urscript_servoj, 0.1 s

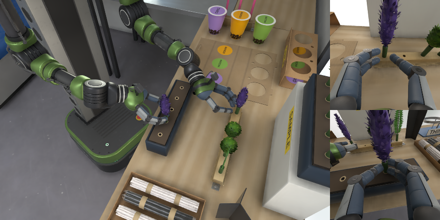R joints -7 -11 108 64 -55 35, 572 -60 868, 90 24 -36, 26 -97 0, 5, tips 0 -11 144, 12 12 146, -12 11 146. L joints -7 4 87 53 -27 47, 703 152 833, 91 21 -35, 23 -97 0, 20, tips 0 19 145, 12 -18 147, -12 -18 146. Torso joints 576. Base. Camera 901 -387 1524, -42 43 -80, 73 68 -3
servoj([-0.1233, -0.1921, 1.8913, 1.1231, -0.9546, 0.6175]) # right
rq_move(245) # right
set_thumb([0.000, -0.011, 0.144]) # right
set_index([0.012, 0.012, 0.146]) # right
set_middle([-0.012, 0.011, 0.146]) # right
servoj([-0.1191, 0.0636, 1.5122, 0.9322, -0.4627, 0.8217]) # left
rq_move(214) # left
set_thumb([0.000, 0.019, 0.145]) # left
set_index([0.012, -0.018, 0.147]) # left
set_middle([-0.012, -0.018, 0.146]) # left
set_torso([0.576])
set_base([0.000, 0.000, 0.0000])

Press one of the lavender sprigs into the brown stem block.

servoj([-0.1225, -0.1907, 1.8525, 1.1453, -0.9409, 0.5796]) # right
rq_move(255) # right
set_thumb([0.000, 0.014, 0.130]) # right
set_index([0.012, -0.012, 0.134]) # right
set_middle([-0.012, -0.011, 0.135]) # right
servoj([-0.1192, 0.0658, 1.5085, 0.9330, -0.4624, 0.8207]) # left
set_middle([-0.012, -0.018, 0.147]) # left
